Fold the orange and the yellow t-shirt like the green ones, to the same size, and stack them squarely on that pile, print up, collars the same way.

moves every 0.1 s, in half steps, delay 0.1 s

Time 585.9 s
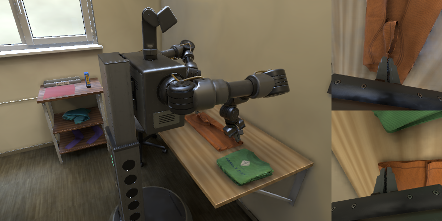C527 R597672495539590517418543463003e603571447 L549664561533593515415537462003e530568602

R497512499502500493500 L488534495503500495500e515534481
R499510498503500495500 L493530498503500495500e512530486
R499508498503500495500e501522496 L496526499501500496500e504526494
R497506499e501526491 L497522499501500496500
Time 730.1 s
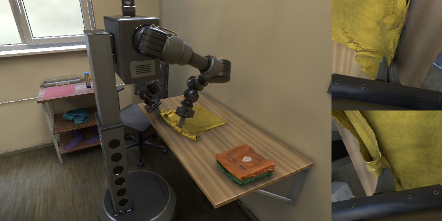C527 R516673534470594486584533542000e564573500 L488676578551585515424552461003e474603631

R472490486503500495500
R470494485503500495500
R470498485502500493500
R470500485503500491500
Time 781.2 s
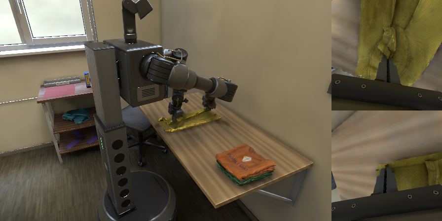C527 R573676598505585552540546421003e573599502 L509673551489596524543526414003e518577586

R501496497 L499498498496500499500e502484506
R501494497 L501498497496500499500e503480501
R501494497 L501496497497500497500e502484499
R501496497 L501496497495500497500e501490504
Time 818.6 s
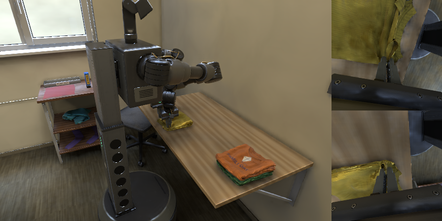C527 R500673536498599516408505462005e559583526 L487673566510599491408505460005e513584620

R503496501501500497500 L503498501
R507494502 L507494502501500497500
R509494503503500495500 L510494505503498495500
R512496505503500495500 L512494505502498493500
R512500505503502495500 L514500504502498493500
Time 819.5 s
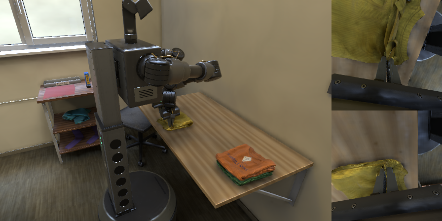C527 R504673537504598519408511462005e558581528 L491673568515599493409511460005e514582619

hold
hold
hold
hold
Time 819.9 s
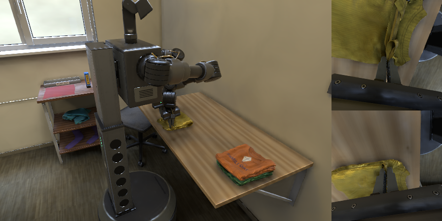C527 R504673538505598519408512463005e558582528 L491673568516598494409512460005e514583618

R503488501 L503490501499500503500
R507476502499500503500 L507476502
R512460505496498506500 L513460506497500505500e498450528
R520450508494498508500 L519448507496500508500e493436542
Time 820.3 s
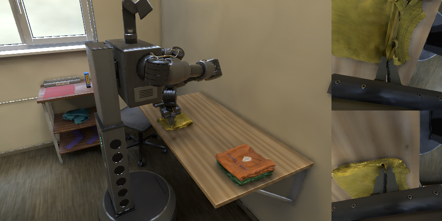C527 R505670538503598518408510462005e558579528 L492670568515599493409511460005e514580620

R525442511494498508500 L524442509495502510500e483428552
R529442512494500508500 L529442512494502508500e479428553
R534444514496500506500 L534444514496502506500e476434548
R539444517496500506500 L539444517496500506500
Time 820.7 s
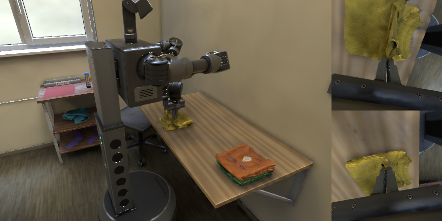C527 R511657541498599514408503461005e567564518 L498657571508599489408504461005e510563631

R546448519 L546448519
R550454519497500503500 L550454519497500503500
R553458521 L553458521
R553462521498500501500 L553462521
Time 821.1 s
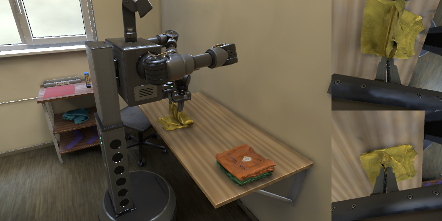C527 R520648544495599512408500461005e571556511 L507648574506599487408501461005e506555637

R550470519497500499500 L551470521497500499500
R549476520497500499500 L549476520
R542484518 L540482519
R530490514 L530490514
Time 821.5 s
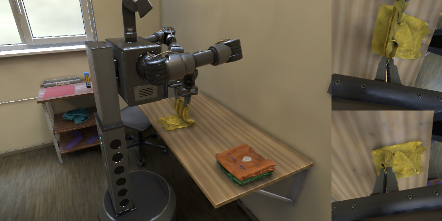C527 R530642548496599510408500461005e574550504 L517642578506599486408500461005e501549642

R516496505 L514496506
R504498501
hold
hold
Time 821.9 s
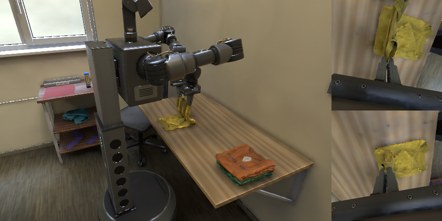C527 R533641549496599510408500461005e575549502 L520641580506599486408500461005e500548643

hold
hold
L500500500
R497500499 L497500499
R491504497 L492504496
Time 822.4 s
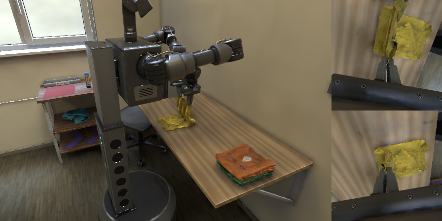C527 R533641549496599510408500461005e575549503 L520641580506599486408500461005e500548643

R483510493 L483510493
R473516488 L472516490
R466520486 L464520486
R459526484503500501500 L458526482
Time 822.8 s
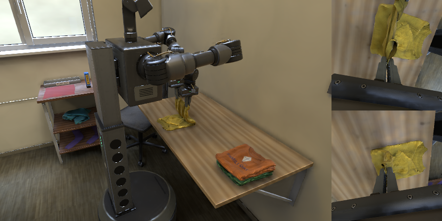C527 R529644548496599510408500461005e574551504 L516644578507599486408501461005e501550643

R456532481 L456532481
R456536481502500499500 L457536483502500499500
R457538483502500499500 L458538482
R457542484503500497500 L459542484503500497500
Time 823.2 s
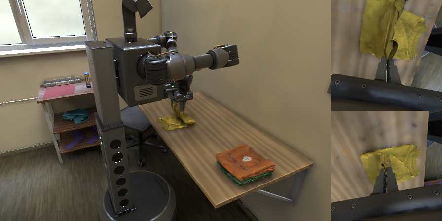C527 R519652544496599512408501461005e572559510 L506651574507599487408501461005e505558639

R461546483504500494500 L459546484505500496500
R463546484504500494500 L463546484506498494500e531546452
R466546486504500494500 L466546486504498494500e526544452
R470548486504502494500 L470548486504498494500
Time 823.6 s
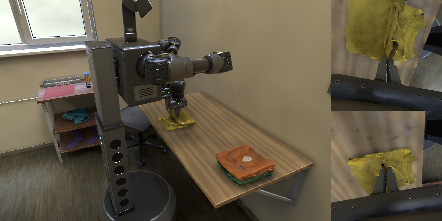C527 R512661541499599515408505461005e567569518 L499661571511599490409506460005e510568630

R474548490504502494500 L474548490504500494500
R477544493504500494500 L476544491504500494500
R480540492504500494500 L481540493504500494500
R487530494504502494500 L486532494503498495500
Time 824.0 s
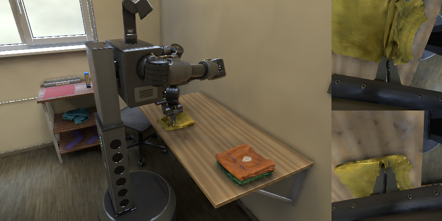C527 R507670539503598518408510462005e561580524 L494670569514599493409510460005e514579622

R492520496e484514516 L492520496
R496510499e492504509 L497510499501500497500
R497504499
R499500498
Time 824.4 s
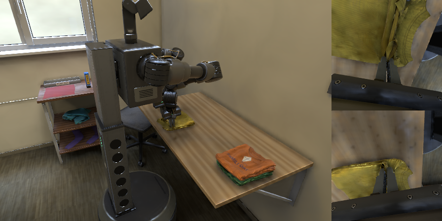C527 R506673538505598519408512463005e559582526 L493673568516598494409512460005e514582620

hold
hold
R493500498 L493500498499500503500
R488500495499498503500 L486500494
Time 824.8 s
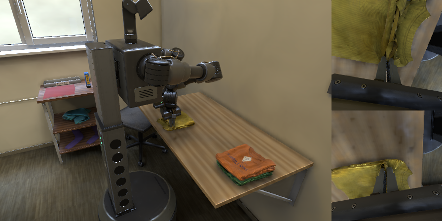C527 R505673538505598519408512463005e559582527 L493673568516599494409512460005e514582620

R483500493497498505500 L483500493497500505500
R485500492497500505500 L485500492
L491500497499500503500
R496500499
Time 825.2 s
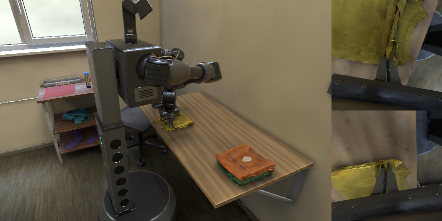C527 R503673537502598518408509462005e558583527 L490673567513599493409509460005e514583619

hold
R500500500
hold
R500500500500500500533 L499500498500500500533
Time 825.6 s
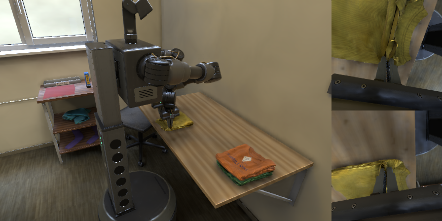C527 R502673537502598518408509462005e558583527 L490673567513599492409509460005e514583620

R500500500
hold
hold
hold
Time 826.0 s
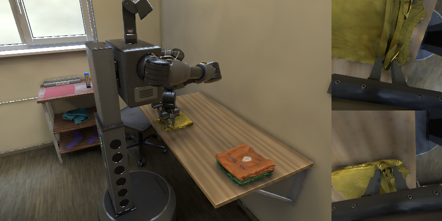C527 R502673537502598518408509462038e558583527 L489673567513599492409509460035e514583619

hold
hold
R497498499 L497500499
R493498498499500503500 L495498497499500503500
R490498495499498504500 L491498497
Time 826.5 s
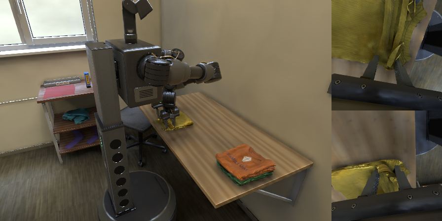C527 R502673537502598518408509462038e558583527 L489673567513599492409509460038e514583619

R483500493498498507500 L484498495498502507500
R475500489495498510500 L475498489495502512500
R469498487494498513500 L470498486494502514500
R467496488494498514500 L467496488494502514500
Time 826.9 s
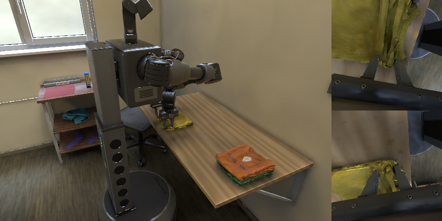C527 R499673535497599516408504461038e559584526 L486673565508599490408504461038e513584620

R469492489494498514500 L469494487494502513500
R478490490494498513500 L477490488494502513500
R487480494494498513500 L487480494494502513500
R496468499495498512500 L497466499495500510500
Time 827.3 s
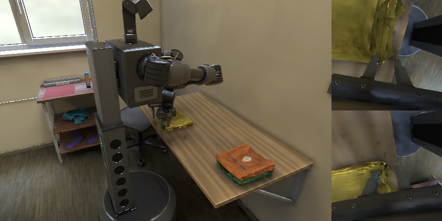C527 R493672533488599511409493460038e560586523 L480671563499599486408493462038e512585623

R505462503497498509500 L503462503496500508500
R509464503 L510464505497500505500
R523470507498500501500 L521470508
R536476514 L536476514e490456528
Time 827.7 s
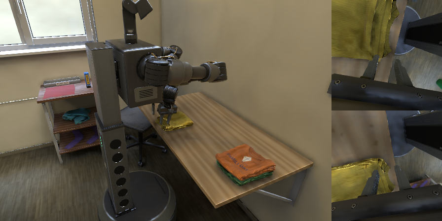C527 R494665533481598509410486459038e565580520 L481664563493598483408487462038e511578627

R549480522497500499500 L550482519
R560484525 L560484525499500498500
R566488527499500496500 L566486527
R567490527499500496500e519470467 L568490528499500498500
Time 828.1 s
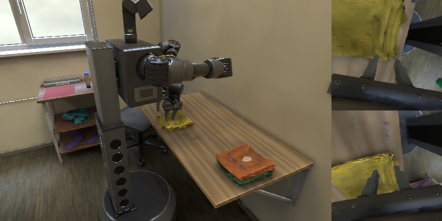C527 R503660537482598507410486459038e570573513 L490660567493598483408487463038e508570634

R566494527497500497500e516474472 L564494528499500496500
R563498526497502497500e512480477 L563498526
R563502526497502497500e507488483 L563502526499500496500
R565506525496500495500e506486487 L566506527497500497500
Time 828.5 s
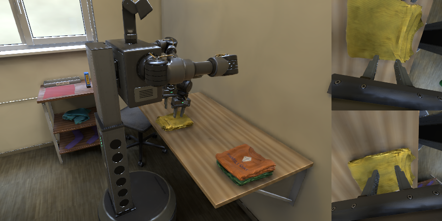C527 R518659543485599505409488460038e574567506 L505659573495598482408488463038e503566642

R565508525496500495500 L563508526497500497500
R559508525497500497500 L559508525497498497500
R551508521497500497500 L551508521
R543514516 L543514516499500498500
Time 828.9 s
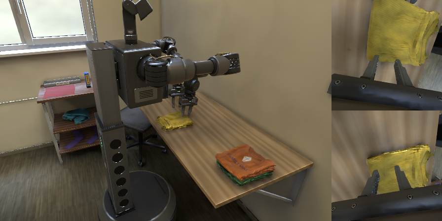C527 R529660548487599503409489460038e575566505 L516660578497598480408489463038e501566644

R533520512 L535520512
R527526512 L526526510
R520526510 L520526508
R513522506 L513522506
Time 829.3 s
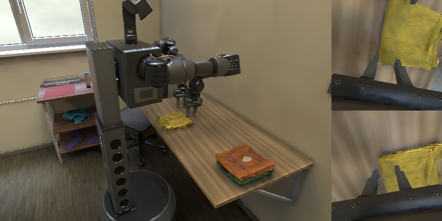C527 R537665551488599502409489460038e575569504 L524665581497598480408490463038e501570644

R507514502 L505514503
hold
L500500500
L500500500
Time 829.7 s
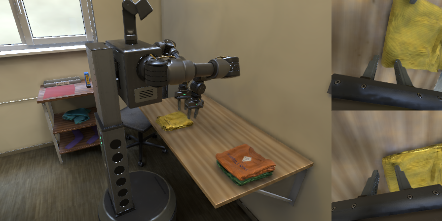C527 R538667552488599502409490460038e575570504 L525667582497598480408490463038e501571644

hold
R498502501
R496506501 L496504501e500494500
R492510501 L494510502e498504501
R490516501 L493518504e495512504
